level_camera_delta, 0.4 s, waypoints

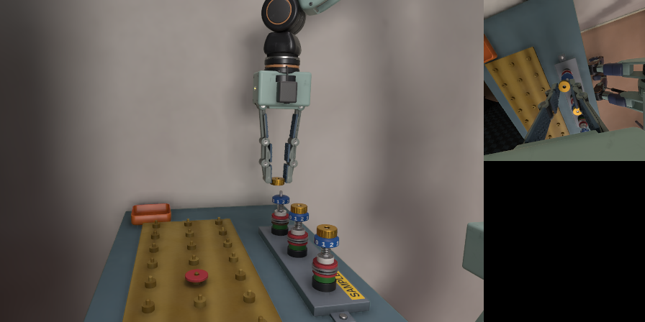R 70 133 674, -1 100 0, 99 1 14, 26. Base. Camera 1125, 0 17 99, 100 -1 0

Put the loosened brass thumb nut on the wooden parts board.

R429520461500512500496 B500500500
